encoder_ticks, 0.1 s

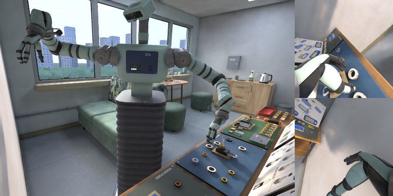R joints -22 93 47 118 117 -91 53, 358 -431 399, 0 0 -100, 100 0 0, 81, tips 13 -10 103, 18 89 104, 3 90 105. L joints -19 63 -6 113 89 -50 -19, 301 375 42, -1 0 -100, -77 64 1, 46, tips 13 -10 105, 20 -69 106, 6 -68 105. Torso joints 364. Base. Camera 989 58 421, -97 -2 -25, -3 100 4
1801,3109,2586,3394,3379,1014,2654,81,13,-10,103,18,89,104,3,90,105,1832,2769,1978,3328,3060,1473,1833,46,13,-10,105,20,-69,106,6,-68,105,364,0,0,2048

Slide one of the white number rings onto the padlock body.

1801,3108,2586,3395,3379,1013,2654,81,13,-10,103,18,89,104,3,90,105,1752,2728,2044,3366,2911,1504,2010,47,13,-10,105,20,-69,105,6,-68,105,365,0,0,2048
